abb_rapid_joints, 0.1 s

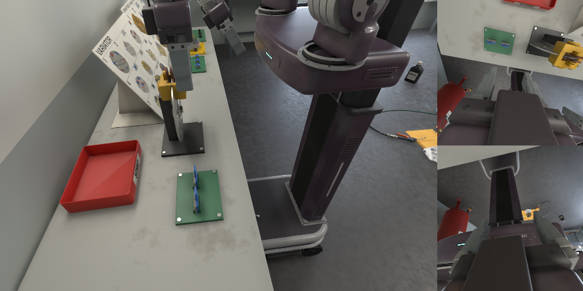R joints -24 11 21 124 15 52 12, 211 -70 1063, -49 1 -87, -1 -100 0, 94. L joints 7 2 19 116 0 43 -8, 361 228 1114, -1 0 -100, 0 -100 0, 56. Torso joints 794. Base. Camera 336 631 1303, -6 -73 -68, -99 12 -4
T_ROB_R: MoveAbsJ [-24.2,10.7,21.1,124.1,15.4,52.3,12.2], vmax, fine, tool0;
T_ROB_R: g_MoveTo 94.0;
T_ROB_L: MoveAbsJ [7.4,1.7,19.0,116.2,0.1,43.4,-7.5], vmax, fine, tool0;
T_ROB_L: g_MoveTo 56.0;
Set_torso [794.2];
Set_base [0.0,0.0,0.0];

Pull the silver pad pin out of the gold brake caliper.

T_ROB_R: MoveAbsJ [-24.2,10.5,21.1,124.2,15.4,52.3,12.2], vmax, fine, tool0;
T_ROB_L: MoveAbsJ [7.4,1.6,19.0,116.4,0.1,43.3,-7.5], vmax, fine, tool0;
Set_base [-4.8,0.0,0.0];
